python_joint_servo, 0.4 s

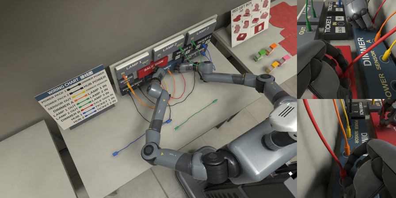R joints 47 40 -69 68 14 6 -3, 743 -93 45, 79 6 -62, 10 97 23, 0, tips 16 34 108, 25 55 110, 6 45 63, -14 43 56. L joints 43 47 -53 91 41 -17 -33, 733 99 147, 80 -1 -60, -15 97 -22, 0, tips 15 -35 106, 25 -56 109, 6 -44 71, -13 -40 63. Torso joints 642. Base. Camera 122 504 1279, 37 -22 -90, -50 -86 0
right.servo_j([0.814, 0.694, -1.210, 1.178, 0.240, 0.105, -0.052])
right.gripper.move(0.000)
right.move_thumb(0.016, 0.034, 0.108)
right.move_index(0.025, 0.055, 0.110)
right.move_middle(0.006, 0.045, 0.063)
right.move_ring(-0.014, 0.043, 0.056)
left.servo_j([0.745, 0.816, -0.923, 1.594, 0.717, -0.299, -0.574])
left.gripper.move(0.000)
left.move_thumb(0.015, -0.035, 0.106)
left.move_index(0.025, -0.056, 0.109)
left.move_middle(0.006, -0.044, 0.071)
left.move_ring(-0.013, -0.040, 0.063)
torso.move(0.642)
base.move(0.000, 0.000, 0.000)

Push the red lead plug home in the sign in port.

right.servo_j([0.818, 0.687, -1.215, 1.164, 0.243, 0.111, -0.053])
right.move_thumb(0.022, 0.058, 0.091)
right.move_index(0.024, 0.033, 0.092)
left.servo_j([0.753, 0.816, -0.926, 1.590, 0.724, -0.300, -0.575])
left.move_thumb(0.021, -0.057, 0.094)
left.move_index(0.023, -0.034, 0.092)
left.move_middle(0.006, -0.044, 0.067)
left.move_ring(-0.013, -0.040, 0.059)
